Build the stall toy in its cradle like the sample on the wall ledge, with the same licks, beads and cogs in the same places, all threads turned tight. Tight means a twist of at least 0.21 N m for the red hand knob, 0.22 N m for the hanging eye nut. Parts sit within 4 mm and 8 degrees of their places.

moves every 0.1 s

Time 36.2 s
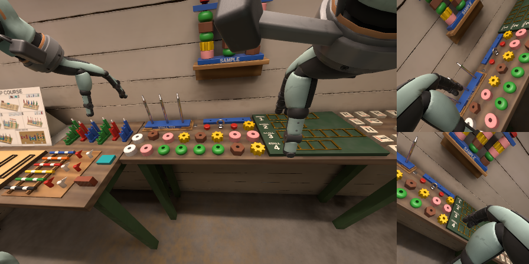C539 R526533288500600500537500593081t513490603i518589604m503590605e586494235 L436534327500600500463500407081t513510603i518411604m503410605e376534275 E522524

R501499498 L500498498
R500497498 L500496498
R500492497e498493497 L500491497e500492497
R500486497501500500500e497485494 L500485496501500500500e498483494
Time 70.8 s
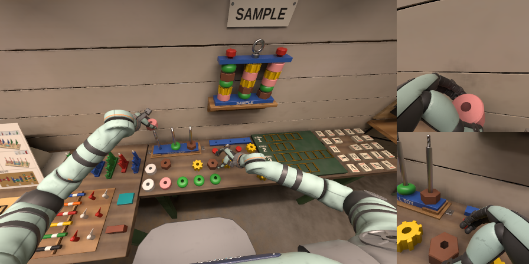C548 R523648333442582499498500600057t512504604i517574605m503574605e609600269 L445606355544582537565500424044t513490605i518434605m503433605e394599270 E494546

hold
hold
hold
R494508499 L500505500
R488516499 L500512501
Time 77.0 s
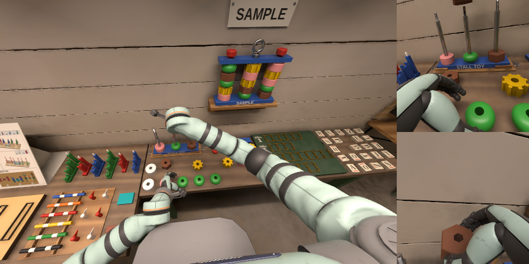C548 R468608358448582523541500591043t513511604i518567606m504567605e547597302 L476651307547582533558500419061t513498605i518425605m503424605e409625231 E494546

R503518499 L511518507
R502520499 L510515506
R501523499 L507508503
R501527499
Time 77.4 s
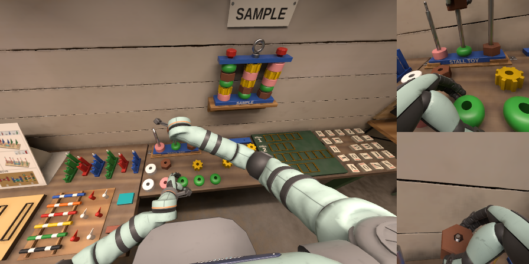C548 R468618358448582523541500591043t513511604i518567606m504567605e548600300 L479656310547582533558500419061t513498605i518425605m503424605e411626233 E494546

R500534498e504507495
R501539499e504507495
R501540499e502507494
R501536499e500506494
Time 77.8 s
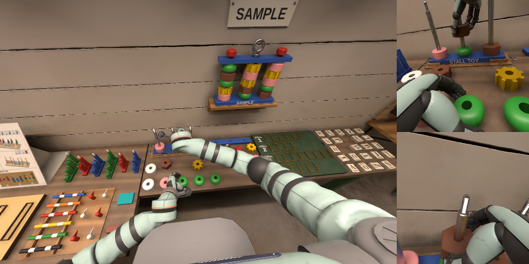C548 R468636358448582523541500591043t513511604i518567606m504567605e550603298 L479656310547582533558500419061t513498605i518425605m503424605e411626233 E494546

R501527499e499505495
R501518499e499504497
R501508498e499502498
hold
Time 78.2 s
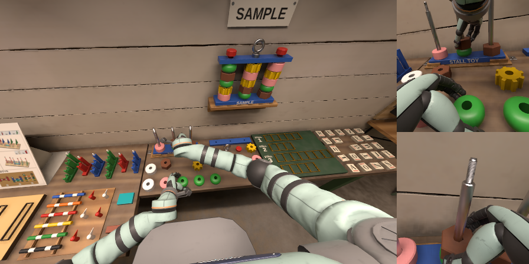C548 R468643358448582523541500591043t513511604i518567606m504567605e549605296 L479656310547582533558500419061t513498605i518425605m503424605e412626233 E494546

R501498499
hold
Rt501517497i499489498m500494498
Rt500506500i500496500m500498500
Rt500499500i500501500m500501500
R500497499t500499500i500501500m500501500
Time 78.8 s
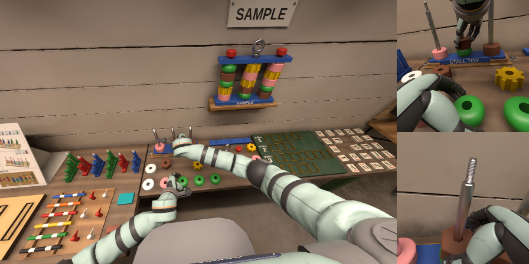C548 R468643358448582523541500591045t513509605i518567606m504568606e549605296 L479656310547582533558500419061t513498605i518425605m503424605e411626233 E494546

R501495499t500499500i500502500m500502500
R503486496t500498500i500502500m500502500
R505478493t500495500i500505500m500505500
R506480486500501500500t500492500i500508500m500509500e508503498
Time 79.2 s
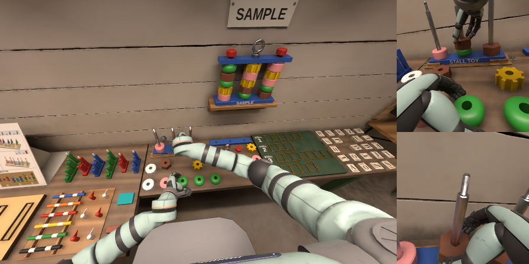C548 R469638356448582523541500591051t513507604i518571606m504571606e551605296 L479656310547582533558500419061t513498605i518425605m503424605e412625233 E494546

R507487478t500494500m500507500e509508493
R511495469500502500500t500497500m500503500e513515485
R518500462e518520479
R529503464500502500500e528519477
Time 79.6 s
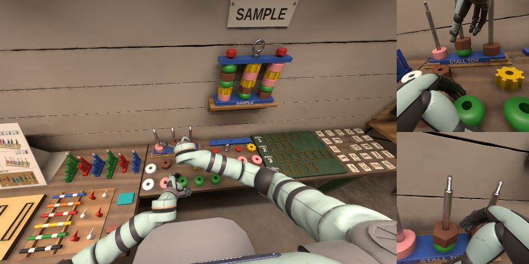C548 R474635344449582525543500590063t513501605i518577606m504577606e557611290 L479656310547582533558500419061t513498605i518425605m503424605e412625233 E494546

R539505472500503500500e536515478
R546507481e542509480
R549508488500502500500e546503482
R550508491500502500500e546497483
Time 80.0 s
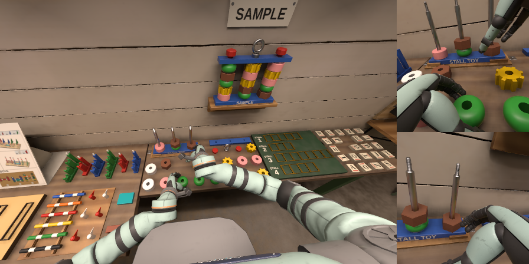C548 R493638335449582527546500589063t513501605i518577606m504577606e574615281 L479656310547582533558500419061t513498605i518425605m503424605e411626234 E494546

R550508493500502500500e547492483
R550508494500502500500e545488483
R550508495500502500500e544485483
R549509496500502500500e542481483
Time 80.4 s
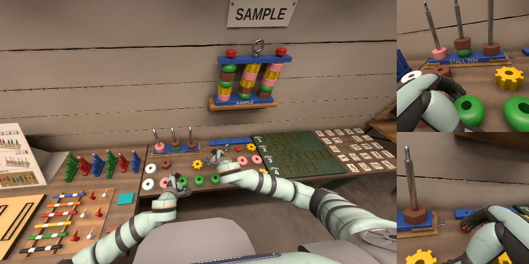C548 R515642333449582528549500587063t513501605i518577606m504577606e595610274 L479656310547582533558500419061t513498605i518425605m503424605e411626234 E494546

R549509496500502499500e539478482
R547508497500502499500e536476483
R544507498500502500500
R534505499
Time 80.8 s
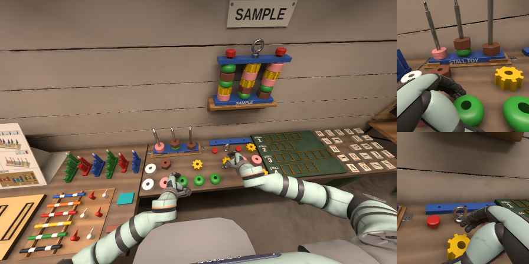C548 R535646332450582530551500586063t513501605i518577606m504577606e611600266 L479656310547582533558500419061t513498605i518425605m503424605e411626234 E494546

R523503499500501500500
R512501499
hold
hold
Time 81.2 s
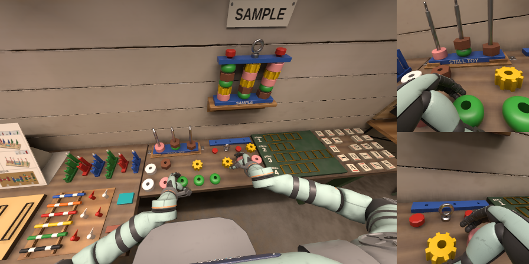C548 R542648332450582530552500585063t513501605i518577606m504577606e614597263 L479656310547582533558500419061t513498605i518425605m503424605e411626234 E494546

hold
hold
hold
R498499499
hold
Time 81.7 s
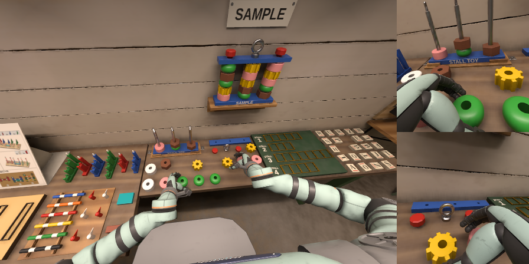C548 R542648332451582530552500585063t513501605i518577606m504577606e614597263 L479656310547582533558500419061t513498605i518425605m503424605e411626234 E494546

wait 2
Lt500495500i499506500m500505500
hold
Li500505500m500505500
Lt500496500i500505500m500505500
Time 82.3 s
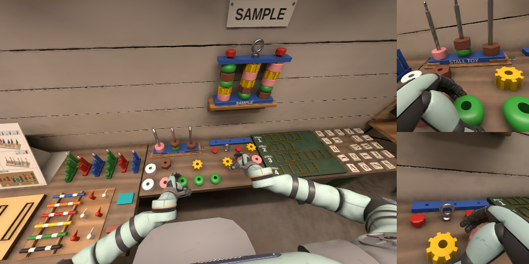C548 R542648332451582530552500585063t513501605i518577606m504577606e614597263 L479656310547582533558500419052t513494605i518430605m503429605e411626234 E494546

Lt500496500i500505500m500505500
Lt500496500i500505500m500505500
Lt500497500i500502500m500501500
Lt500488499i500506499m500503499
Lt501479497i500511498m500505498
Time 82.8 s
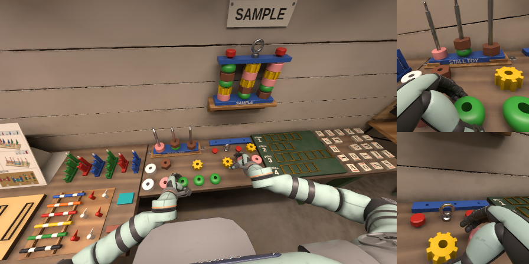C548 R542648332451582530552500585063t513501605i518577606m504577606e614597263 L479656310547582533558500419047t513492605i518433605m503432605e411626234 E494546

Lt501477497i500514498m500507499
L499492500t501477496i499515498m500509499
L499481502
L500471508t502477496m500509498e505501508
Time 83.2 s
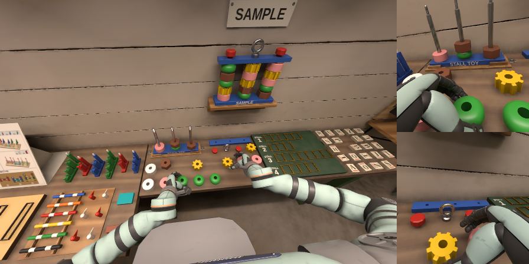C548 R542648332451582530552500585063t513501605i518577606m504577606e614597263 L479653311547582533558500419045t513491605i517434605m503433605e412626234 E494546

L502464516500499500500i500515497e511502516
L503460523e518502522
L503458528500498500500e522501526
L503457529e525499529
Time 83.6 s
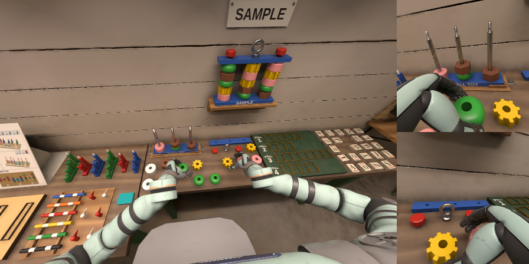C548 R542648332451582530552500585063t513501605i518577606m504577606e614597263 L480636320546582534560499420045t513491605i518434605m503433605e419626243 E494546

L503457529501498500500e524496532
L503459529501498500500e515489541
L504459530e506481550
L504461533501498500500e502474552
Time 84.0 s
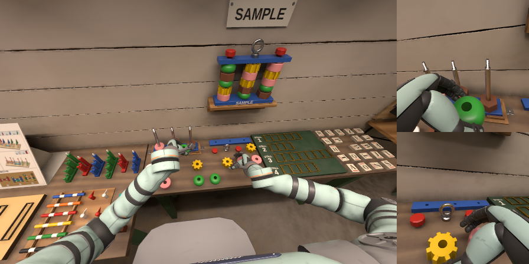C548 R541648332451582530552500585063t513501605i518577606m504577606e614597263 L482618334545582535561500421045t513491605i518434605m503433605e425621261 E494546

L505464536e502470550
L507471538500498500500e503468544
L509481540500498500500e506471536
L509489536501498500500e505474528
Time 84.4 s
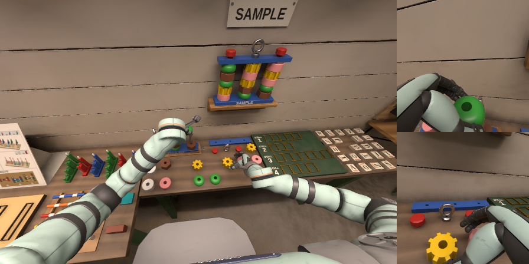C548 R542648332451582530552500585063t513501605i518577606m504577606e614597263 L485607351544582536564500423045t513491605i518434605m503433605e428608280 E494546

L506496527e499477522
L503498516e496483515
L500499506e497493506
Le499499501
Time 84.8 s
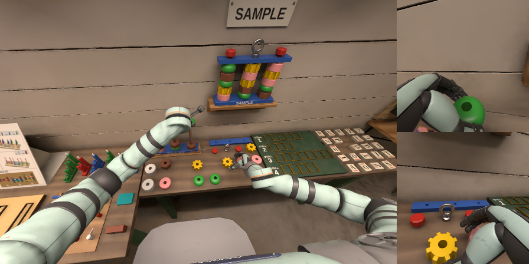C548 R541648331451582530552500585063t513501605i518577606m504577606e614597263 L487606359543582537565500424045t513491605i518434605m503433605e427601286 E494546

hold
hold
hold
R494507503 L499505500
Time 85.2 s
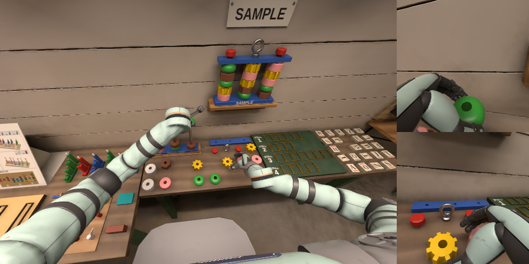C548 R542648332451582530552500585063t513501605i518577606m504577606e614597263 L487606359544582537565500424045t513491605i518434605m503433605e427601286 E494546

R488516506e487513508 L499512501
R487518506e485513508 L498517500
R489515505e487511505 L498520499
R493508502 L499524499
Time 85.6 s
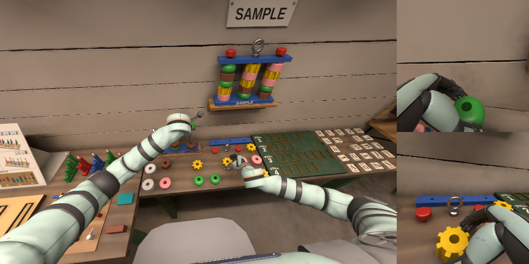C548 R537656334451582530552500585063t513501605i518577606m504577606e609602265 L487614360543582537565500424045t513491605i518434605m503433605e426603285 E494546

L499528498
L499534498e495506494
L500540499e496506494
L499540499e498506494
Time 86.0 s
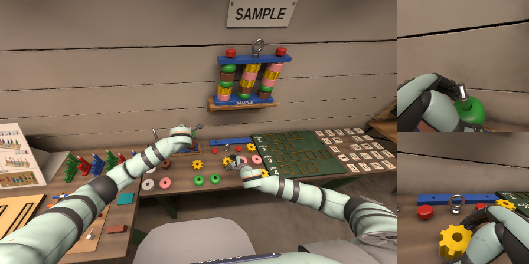C548 R536656335451582530552500585063t513501605i518577606m504577606e608603266 L487629360543582537565501424045t513491605i518434605m503433605e424606282 E494546

L499536499e500506494
L499528499e501504496
L499518498
L499508498
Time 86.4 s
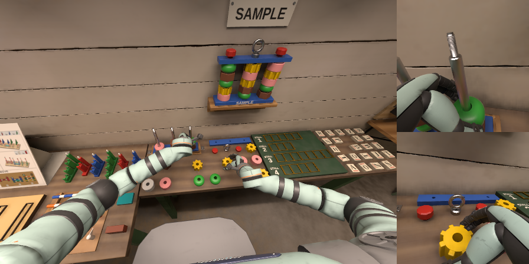C548 R537656335451582530552500585063t513501605i518577606m504577606e608603265 L487643360544582537564500424045t513491605i518434605m503433605e424608280 E494546

hold
hold
Rt500505500i500497500m500495500 Lt500488499i500508499m500504499
Lt499500500i500501500m500500501
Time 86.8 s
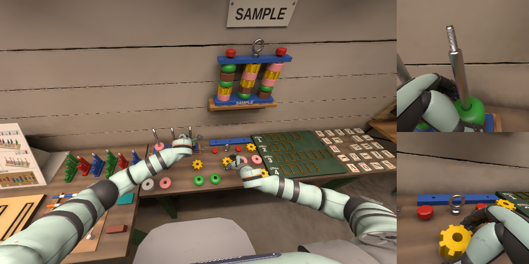C548 R537656335451582530552500585059t513503605i518576606m504574606e608603266 L487643360544582537565500424046t513491605i518434605m503433605e424608280 E494546

Rt500505500i500497500m500495500 Lt500501500i500499500m500499500
Rt500505500i500497500m500495500 Lt500501500i500498500m500498500
Rt500504500i500497500m500495500 Lt500501500i500498500m500498500
Rt500504500i500496500m500495500 Lt500502500i500497500m500497500
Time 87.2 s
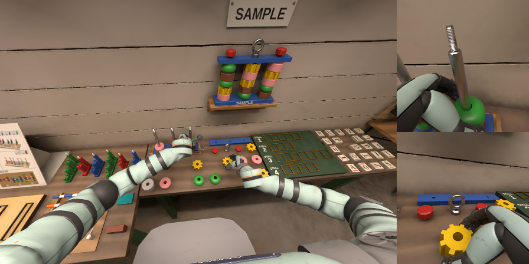C548 R537656335451582530552500585050t513508605i518573606m504569606e608603266 L487643360544582537565500424050t513494605i518431605m503430606e424608280 E494546

Rt500499500i500501500m500495500 Lt500506500i500492500m500493500
Rt500504500i499499500m500498499 Lt500504500i500493500
Rt500514499i499494500m500497499 Lt499502500
Rt501523497i499488499m500494498
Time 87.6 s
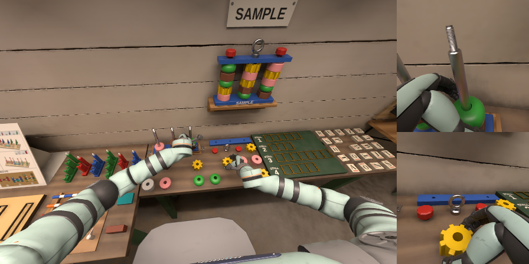C548 R537656335451582530552500585048t513509605i517572606m504569606e608603265 L487643360544582537565500424061t513498605i518424605m503424606e424608280 E494546

Rt501522496i500487499m500492498 L499492497
Rt502522496i500485498m500489498 L497481494
L496478488
L497483481
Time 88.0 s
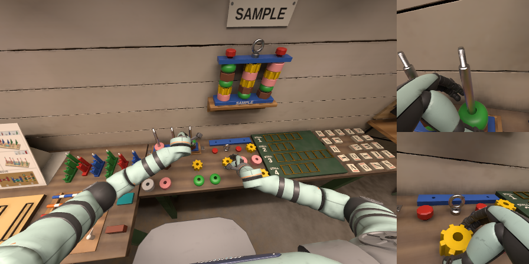C548 R537656335451582530552500585047t513510605i518570605m504568606e608603265 L486637356544582537565500424061t513498605i518424605m503424606e423609278 E494546

R498492499i500487499 L495491471500502500500e487508486
R495480499500501499500 L492498460500503500500e480511479
R486470501500502499500 L487504454500504499500e475512472
R473465503500502500500 L479508454500504499500e469510468
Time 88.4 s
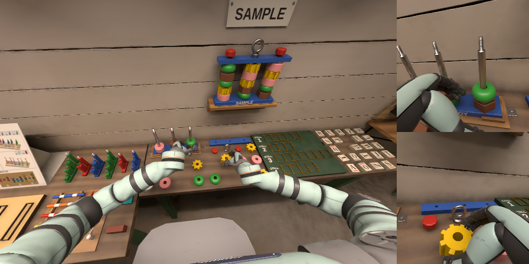C548 R532647335452582531554500584047t513510605i518571606m504568606e607603267 L482637339546582535561500421061t513498605i518424605m503424606e415614269 E494546

R465463505500503500500 L473511457500504500500e464505467
R461462507500504500500 L469513459499504500500e461499467
R459462508500504500500 L467512461499504500500
R459463507500504500500e452515523 L467512461500504500500
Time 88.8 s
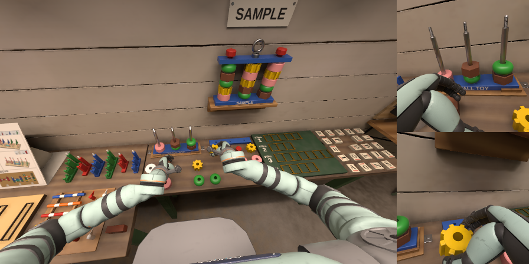C548 R516631339453582533558500581047t513510605i518571606m504568606e593610276 L469642322548582532556500417061t513498605i518424605m503424606e399614254 E494546

R460463507501504500500e447513521 L468511461500504500500
R460463507501504500500e438516512 L469511463499504500500
R459464508500504500500e435511510 L473509469499504500500
R459465510500504500500 L480507477500503500500
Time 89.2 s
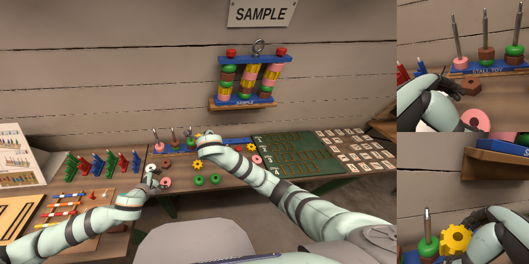C548 R498616343455582536563501578047t513510605i518571606m504568606e567615284 L457647308550582529551500414061t513498605i518424605m503424606e383606240 E494546

R458470513501504500500 L488504486
R456475516501504500500 L496501494
R456481519501504500500e454477519
R457488521501504500500e462472521
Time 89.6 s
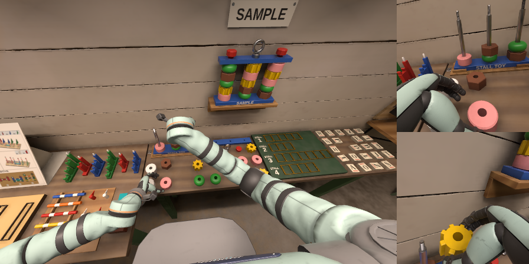C548 R478607351458583538568500574047t513510605i518571606m504568606e543609291 L455648305550582529551500414061t513498605i518424605m503424606e381603236 E494546

R463494520501503501500e472472519
R473497515501502501500e483474517
R485498509501502501500e492481513 L501498499
R496498504
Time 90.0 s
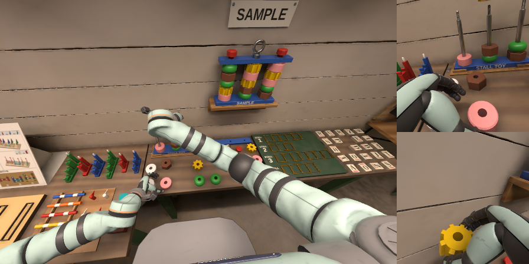C548 R468606357460582540570500571047t513510605i518571606m504568606e534598297 L455648305550582529551500414061t513498605i518424605m503424606e381603236 E494546

hold
hold
hold
R501499499
hold
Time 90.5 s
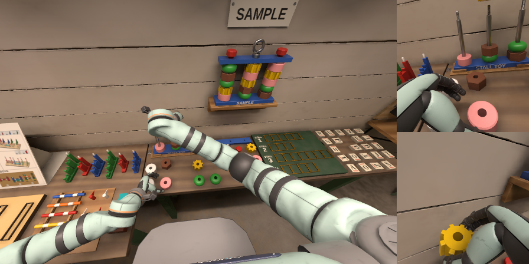C548 R468606357459582540570500571047t513510605i518571606m504568606e534598298 L455648305550582529551500414061t513498605i518424605m503424606e381603236 E494546

R502499499
hold
R502499499
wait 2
R502506499500499500500 L506508502
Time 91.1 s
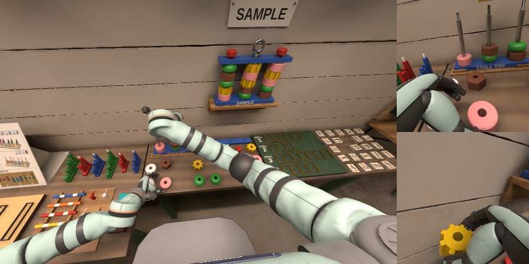C548 R468606357459582540570500571047t513510605i518571606m504568606e534598298 L455648305550582529551500414061t513498605i518424605m503424606e381603236 E494546

R502515499 L512517505
R502520499 L514518506e513512508
R502521499 L512514505
R501526499 L507508502
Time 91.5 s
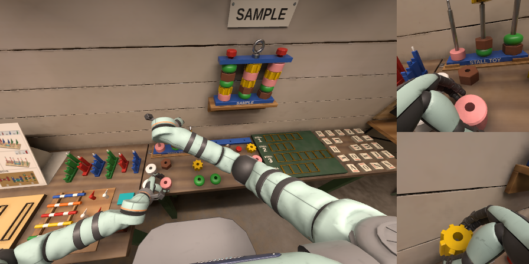C548 R468615357459582540570500572047t513510605i518571606m504568606e536600297 L460655308550582529551500414061t513498605i518424605m503424606e386609239 E494546

R501532499e506504499
R501535499e506503500
R502535499e504504498
R501529499e502504497
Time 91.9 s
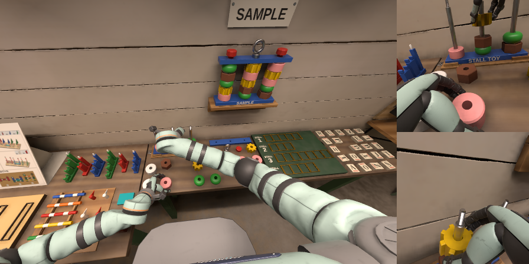C548 R468631357459582540570500572047t513510605i518571606m504568606e539602296 L460656308550582529551500414061t513498605i518424605m503424606e386609239 E494546

R501520499
R501509498
hold
R501499499
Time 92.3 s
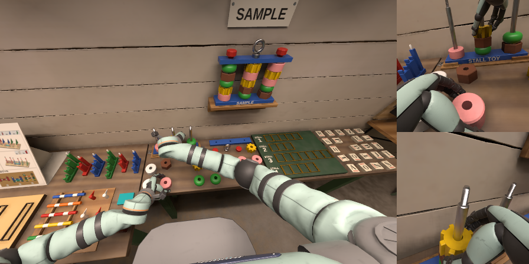C548 R468636357459582540570500572047t513510605i518571606m504568606e539603295 L460656308550582529551500414061t513498605i518424605m503424606e386609239 E494546

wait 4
L502498500
hold
hold
hold
Rt500512499i499493500m500495499 Lt500496500i500505500m501505500
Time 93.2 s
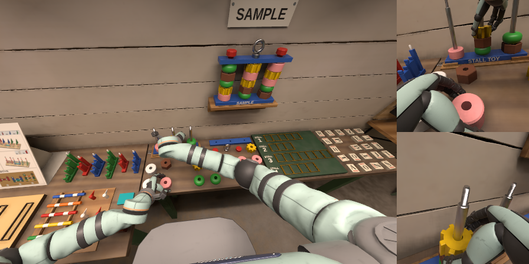C548 R468636357459582540570500572047t513510605i518571606m504568606e539603295 L460656308550582529551500414061t513498605i518424605m503424606e386609239 E494546

Rt500501500i500499500m500499500
Rt500499500i500501500m500501500 Li500505500m500505500
Rt500499500i500501500m500502500 Lt500496500i500505500m500505500
Rt500498500i500502500m500503500 Li500505500m500505500
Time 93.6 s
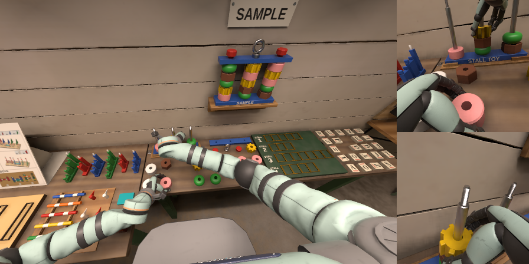C548 R468636357459582540570500572050t513508605i518573606m504569606e539603295 L460656308550582529551500414051t513494605i518430605m503430606e387609239 E494546

Rt500497500i500502500m500504500 Lt500497500i500505500m500505500
Rt500494500i500506500m500507500 Lt500501500i500501500m500501500
Rt500495500i500504500m500505500 Lt500492499i500504499m500502499
Rt500497500i500501500 Lt501482498i500509499m500505499
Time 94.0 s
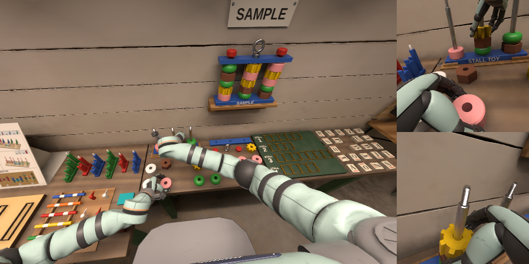C548 R468636357459582540570500572061t513503605i518578606m504576606e539603295 L460656308550582529551500414048t513493605i518433605m504432606e387609239 E494546

Lt501477496i499513498m500507498
R502492497 Lt501479497
R503481494 Lt502477496i499516497m500510498
R506478489500499500500
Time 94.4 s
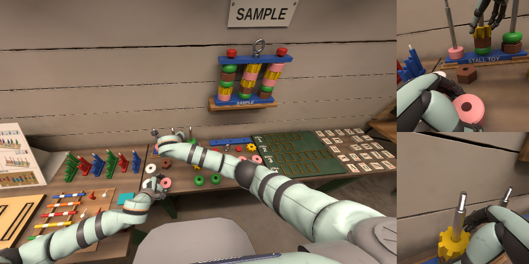C548 R468633356459582540570500572062t513502605i518577606m504576606e539604295 L460656308550582529551500414045t512491604i517433605m503433605e387609239 E494546

R510485483500498500500e511508495
R517495475500497500500e520514491
R526503469500496500500e530520486
R535509468500495500500 L502492501
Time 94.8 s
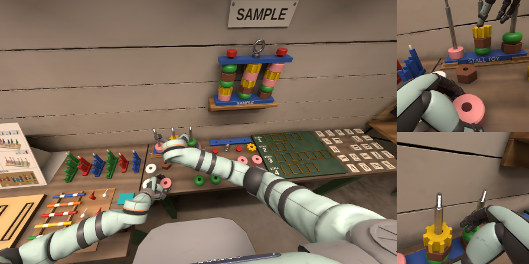C548 R475630346457582538566500575062t513502605i518577606m504576606e548610290 L460656308550582529551500414045t513491605i517434605m503433605e387609239 E494546

R543510472500494500500e544523474 L503480503
R548510479500494500500e545522466 L506469509500499501500
R551510486500495499500e547517465 L511462519500498501500
R553509492500495499500 L515459526500497500500
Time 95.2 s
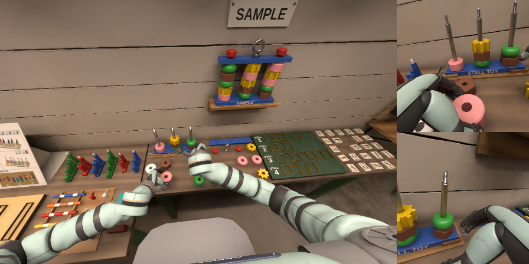C548 R495635337454582534559500581062t513502605i518577606m504576606e568619278 L462644313549582530552500415045t513491605i517434605m503433605e388609245 E494546

R554509495500495500500 L517458530500497500500e521505534
R554509497500496500500 L518458532500497500500e524503537
R553508498500496500500 L518458532500496500500e527501537
R553507497500495500500 L517458531501496500500e530499537
